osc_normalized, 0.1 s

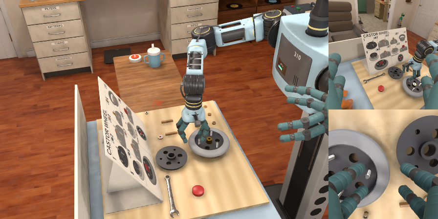R 463 -1 91, 3 8 -100, 100 -8 3, 47, tips 19 -32 131, 19 31 131, -19 31 131, -19 -31 131. L 333 346 445, 78 -56 -27, -55 -83 11, 112, tips 19 66 131, 19 -66 131, -19 -66 131, -19 66 131. Base. Camera 721 883 942, -14 -78 -62, -98 21 -4

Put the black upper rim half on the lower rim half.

[0.081, 0.030, 0.019, 0.112, -0.022, -0.096, 0.11, 0.000, 0.000, 0.000, 0.000, 0.000, 0.000, 0.000, 0.000, 0.000, 0.000, 0.000, 0.000, 0.000, 0.000, 0.000, 0.000, 0.000, 0.000, -1.00, 0.000, 0.000, 0.000, 0.000, 0.000, 0.000, 0.000, 0.000, 0.000, 0.000, 0.000, 0.000, 0.000, 0.000, 0.000]
